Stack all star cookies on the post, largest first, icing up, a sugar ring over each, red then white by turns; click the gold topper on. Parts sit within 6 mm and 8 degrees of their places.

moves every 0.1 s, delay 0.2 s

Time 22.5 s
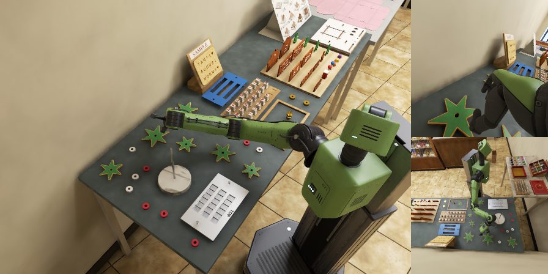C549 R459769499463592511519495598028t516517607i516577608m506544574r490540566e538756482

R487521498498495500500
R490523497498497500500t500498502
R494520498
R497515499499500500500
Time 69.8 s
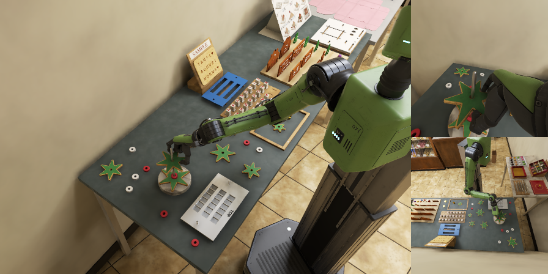C549 R477755438471590469426500568030t517516611i516577609m506545563r489543556e575721472

R500515500
hold
hold
hold
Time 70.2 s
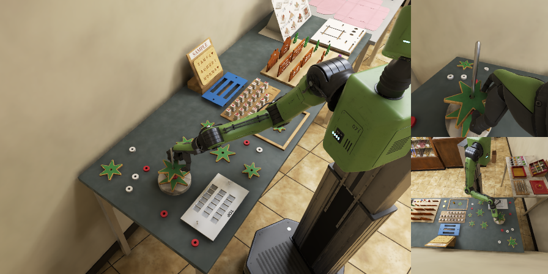C549 R477767438474591467422500563030t517516611i516577609m506545563r489543556e577722470

hold
hold
hold
hold
R499502499
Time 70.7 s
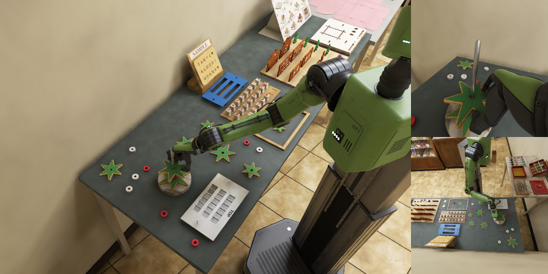C549 R477767438474591467422500563030t517516611i516577609m506545563r489543556e577722470

R499508499e500509500
R500516499e500518501
R500522499e501523501
R500520499e500520500
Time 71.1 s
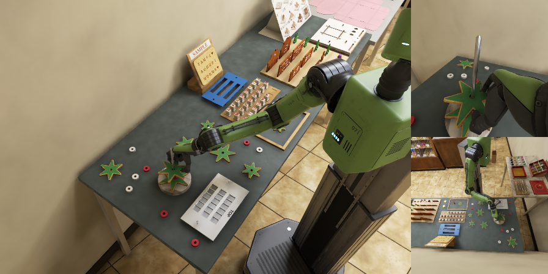C549 R477769438473590467422500563030t517516611i516577609m506545563r489543556e577723470

R500514499e500514500
hold
hold
hold
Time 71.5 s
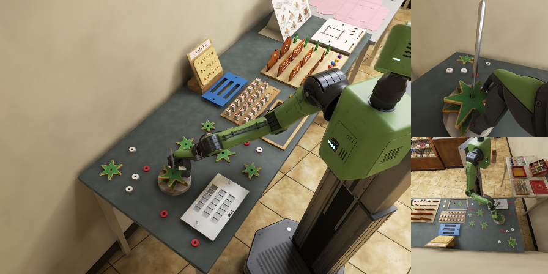C549 R477776438473590467422500563030t517516610i516577609m506545563r489543556e577732470

hold
R500497499t500515497i502486495
R500494499t500507499i501493498
R500493500t500500501i500500501
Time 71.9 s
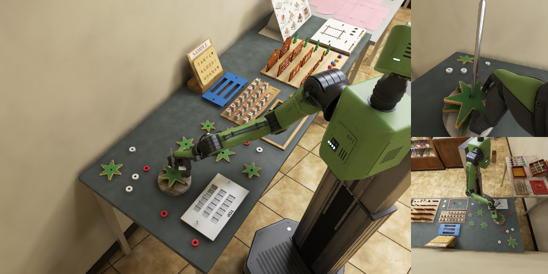C549 R477776438474591467422500563030t517516610i516577609m506545563r489543556e577732470

R501492502500502500500t500499502i500501503
R507489509500504500500t500497505i500502505
R513487518500507500500t500498506i500502506
R509491529500511499500t501498504i500502505m500500501r500499501
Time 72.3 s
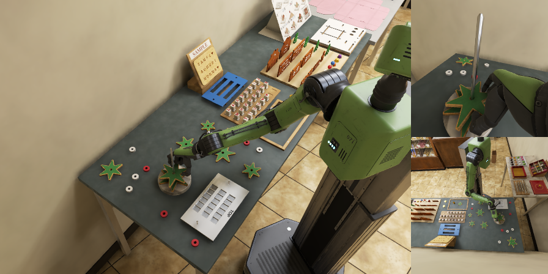C549 R477773439472590467424500565033t516514612i516579612m506545563r489543556e577732471

R501498536501515498500t500498501i500503503m500499505r500498504
R493501538501517498500t499498500i499503501m500498507r501497507
R487502538501518498500t498498499m500499507r501498507
R485501538501519498500t499498500i500502500m500500506r500499505
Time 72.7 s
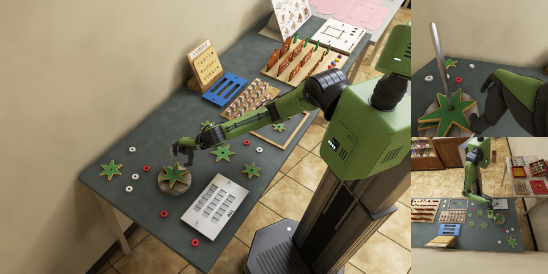C549 R479770452469591473436501577037t517511617i516582617m506544566r489542558e577727479

R485499539501519499500m500501504r500500503
R487498539501519499500t500499500r500500502
R488497538501519499500
R490496537501519500500m500500501
